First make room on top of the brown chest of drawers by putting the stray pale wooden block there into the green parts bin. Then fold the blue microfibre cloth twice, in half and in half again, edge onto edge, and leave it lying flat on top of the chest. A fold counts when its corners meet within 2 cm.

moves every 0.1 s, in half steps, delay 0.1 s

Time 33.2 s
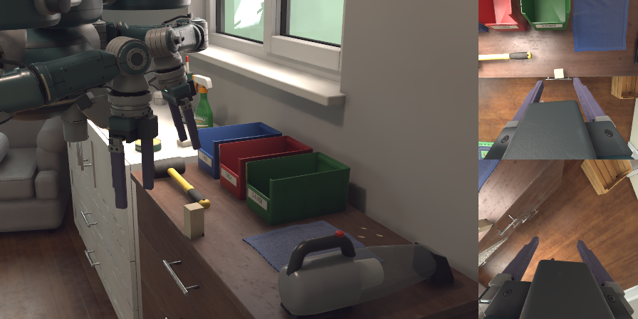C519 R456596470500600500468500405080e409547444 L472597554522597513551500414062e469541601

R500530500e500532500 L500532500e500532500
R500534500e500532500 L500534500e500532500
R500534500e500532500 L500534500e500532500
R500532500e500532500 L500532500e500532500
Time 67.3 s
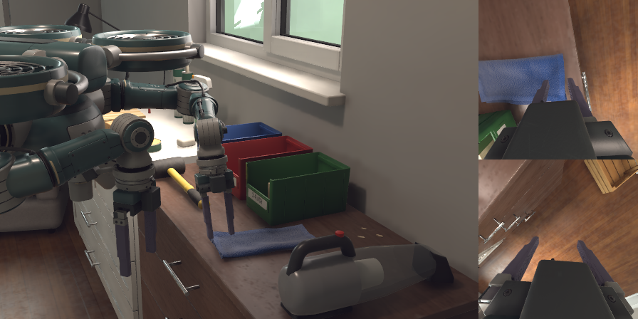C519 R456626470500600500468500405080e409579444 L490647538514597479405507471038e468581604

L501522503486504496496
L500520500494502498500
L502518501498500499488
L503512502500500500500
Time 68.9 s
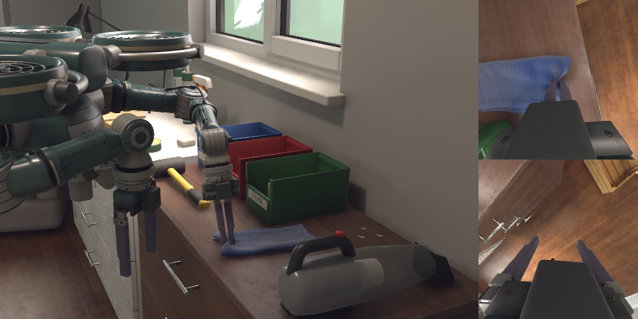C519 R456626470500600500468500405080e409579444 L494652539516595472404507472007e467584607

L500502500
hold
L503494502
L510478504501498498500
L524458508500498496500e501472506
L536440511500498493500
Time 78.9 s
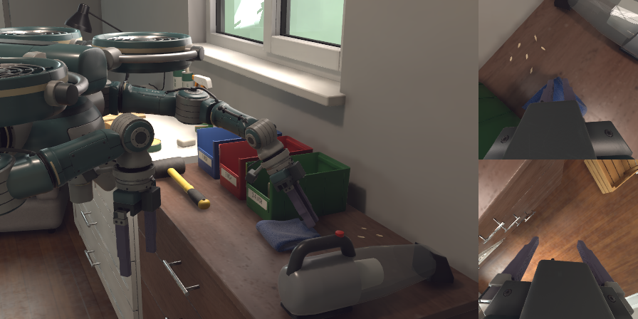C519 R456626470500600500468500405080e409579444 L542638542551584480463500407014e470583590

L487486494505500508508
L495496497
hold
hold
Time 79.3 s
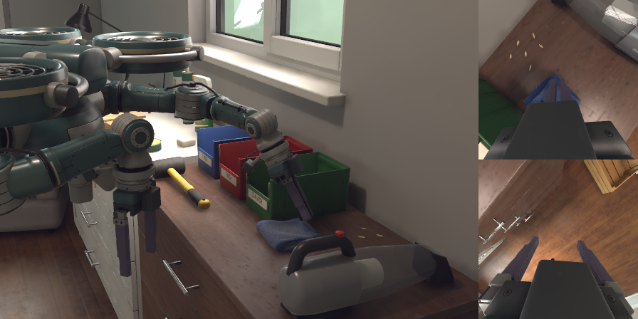C519 R456626470500600500468500405080e409579444 L540635541547586482463501407010e470580588

hold
hold
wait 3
Le500510500
L497498501499500502540
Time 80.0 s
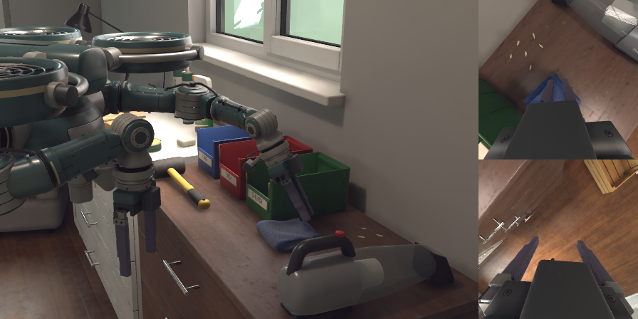C519 R456626470500600500468500405080e409579444 L540635541547586482463501407018e470580588

L488492500501500506540e498506503
L476480497503500507540e500500504
L455468493506500513540e500488504
L440456490507500519540e500472504
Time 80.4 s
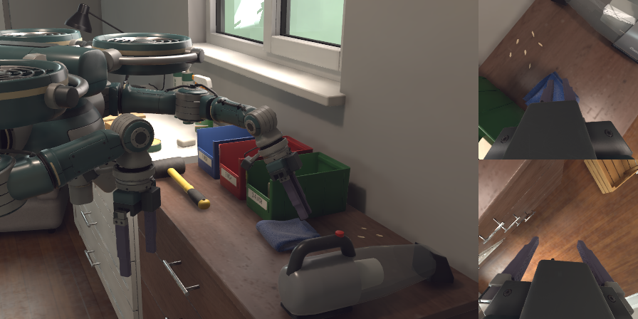C519 R456626470500600500468500405080e409579444 L538633541544588482463500407022e470581589

L434450489509500520540e500464496
L435452490507500519540
L449464491505500515500
L468478494504500509500
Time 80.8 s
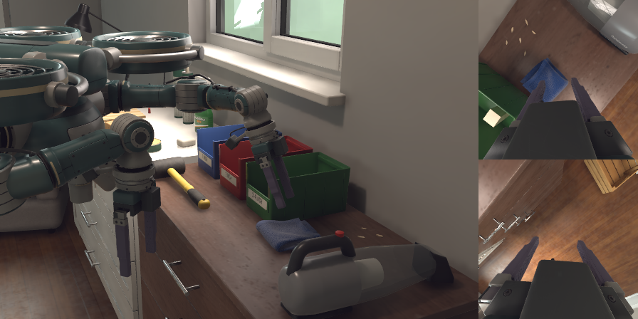C519 R456626470500600500468500405080e409579444 L525624539534593487463500407058e470575589

L486490496
L496498500501500503500
hold
L500500500
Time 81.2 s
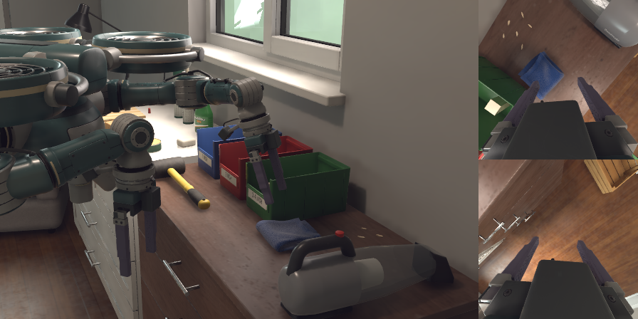C519 R456626470500600500468500405080e409579444 L521621538529595489463500407080e470573589

hold
hold
hold
hold
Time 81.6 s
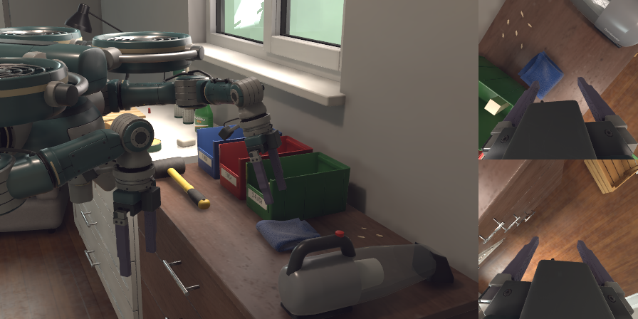C519 R456626470500600500468500405080e409579444 L521621538529595488463500407080e470573588

hold
hold
hold
hold
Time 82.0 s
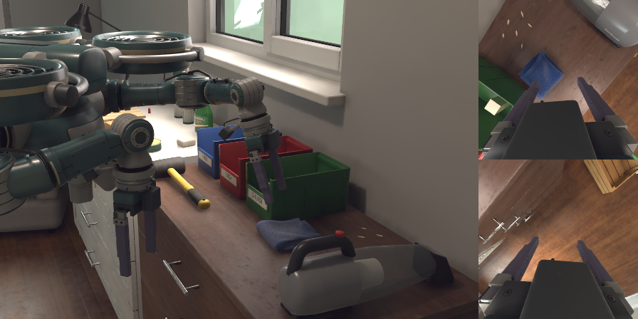C519 R456626470500600500468500405080e409579444 L521621538529595488463500407080e470573588

done
